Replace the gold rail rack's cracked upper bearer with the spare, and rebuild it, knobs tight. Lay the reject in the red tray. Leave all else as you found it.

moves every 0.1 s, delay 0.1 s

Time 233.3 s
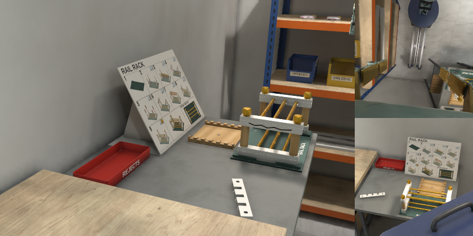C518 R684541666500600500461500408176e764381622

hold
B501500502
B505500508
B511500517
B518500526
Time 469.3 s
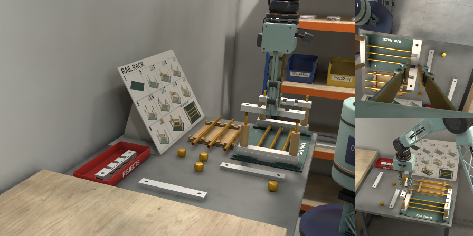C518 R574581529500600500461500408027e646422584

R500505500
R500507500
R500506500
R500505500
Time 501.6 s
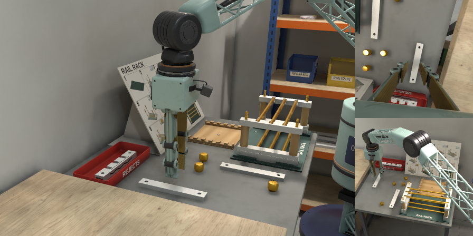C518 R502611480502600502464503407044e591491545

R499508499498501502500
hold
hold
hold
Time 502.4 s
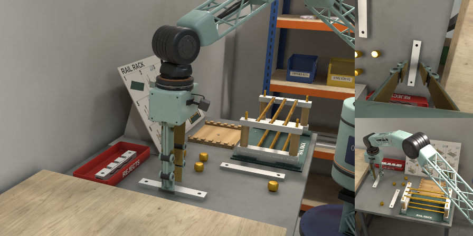C518 R501617480500600500462500408044e591491545

R500505500
R500503500
R500500500
hold
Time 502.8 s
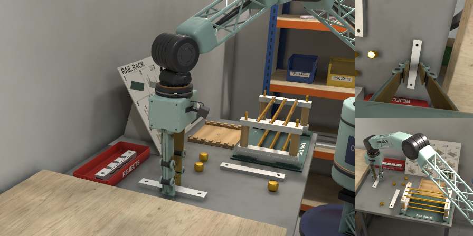C518 R501620480500600500462500408027e590492545

hold
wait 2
R500492500
R502484501
R510476506
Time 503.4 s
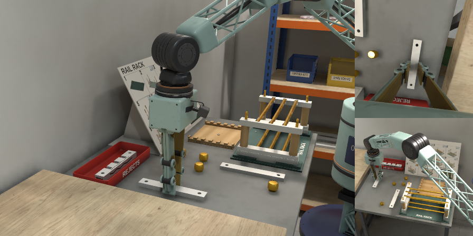C518 R501618480500600500462500408027e591490545

R520474512
R529470518
R536469522
R540471524
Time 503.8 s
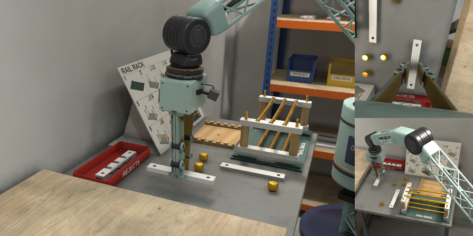C518 R510607486498600499462499408027e600472552

R541473524
R542474525
R542476525
R542477525
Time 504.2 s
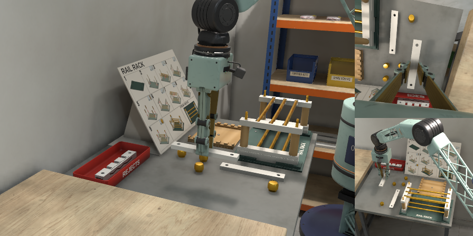C518 R525597496498600499462498408027e610457559

R542478525
R543478526
R544479526
R544481526
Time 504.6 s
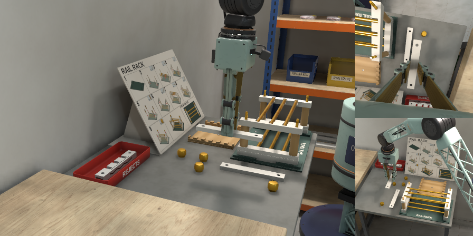C518 R542588507498600499462498408027e624441568

R544482526
R544484526
R544486526
R540492524
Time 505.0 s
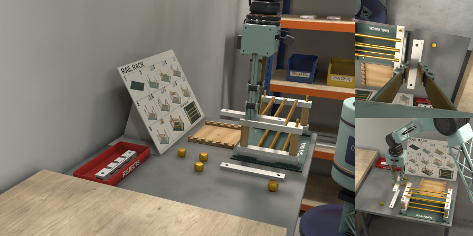C518 R559580519498600499462498408027e638428579

R533497520
R521505512
R510509505
R503508501
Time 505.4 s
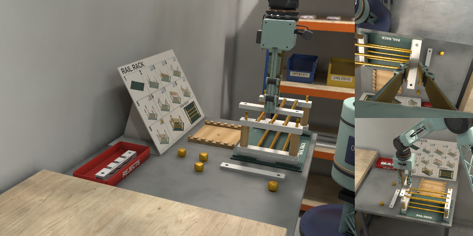C518 R573579529499600499462499408027e647421585

hold
hold
hold
hold
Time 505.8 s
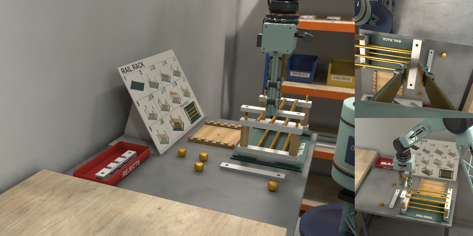C518 R574581529500600500462500408027e646422584

R500501500
R499502500500501500500
R499504500
R500505500
R501506500
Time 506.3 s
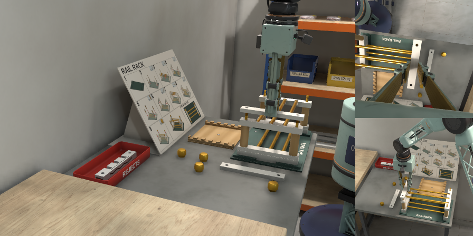C518 R573582529500600500461500408027e646423584

R501505500
R500506500
R500505500
R500506500
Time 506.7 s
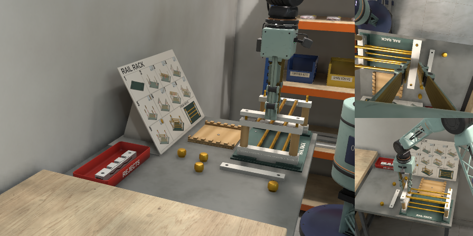C518 R574585529500600500461500408027e645423583

R500505500
R500506500
R500505500
R500505500
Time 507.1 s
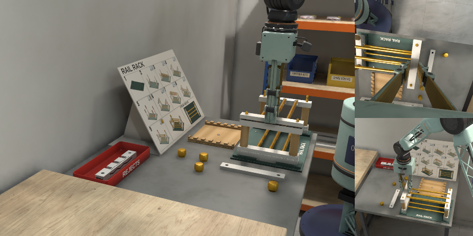C518 R574587529500600500461500408027e643424582

R500503500
hold
R500501500
hold
R500501500500500500515
hold
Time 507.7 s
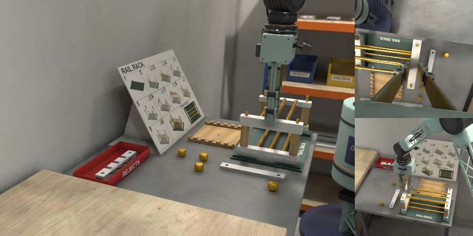C518 R574588529500600500461500408027e643424582

hold
hold
R500499500
R500492500
